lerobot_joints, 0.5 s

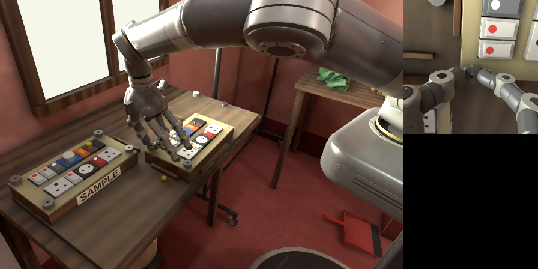R joints -72 67 -63 87 35 82 137, 562 327 96, -4 -8 -100, -95 -31 7, 14, tips 0 -19 174, 30 110 168, 0 19 178, -30 110 168. Torso joints 768. Camera 4 662 566, 59 -57 -57, -66 -75 7
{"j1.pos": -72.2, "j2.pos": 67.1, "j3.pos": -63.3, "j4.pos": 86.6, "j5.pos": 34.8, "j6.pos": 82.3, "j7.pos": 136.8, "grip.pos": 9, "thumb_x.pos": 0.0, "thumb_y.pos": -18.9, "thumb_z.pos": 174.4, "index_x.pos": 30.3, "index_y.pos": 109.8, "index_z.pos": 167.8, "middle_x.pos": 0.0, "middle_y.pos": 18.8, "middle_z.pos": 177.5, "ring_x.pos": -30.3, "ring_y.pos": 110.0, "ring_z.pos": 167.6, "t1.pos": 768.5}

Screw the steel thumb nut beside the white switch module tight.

{"j1.pos": -70.8, "j2.pos": 61.8, "j3.pos": -56.6, "j4.pos": 86.8, "j5.pos": 27.2, "j6.pos": 75.4, "j7.pos": 106.9, "grip.pos": 15, "thumb_x.pos": 0.0, "thumb_y.pos": -22.9, "thumb_z.pos": 174.4, "index_x.pos": 30.3, "index_y.pos": 111.8, "index_z.pos": 166.8, "middle_x.pos": 0.0, "middle_y.pos": 23.8, "middle_z.pos": 177.6, "ring_x.pos": -30.3, "ring_y.pos": 112.0, "ring_z.pos": 166.6, "t1.pos": 768.5}
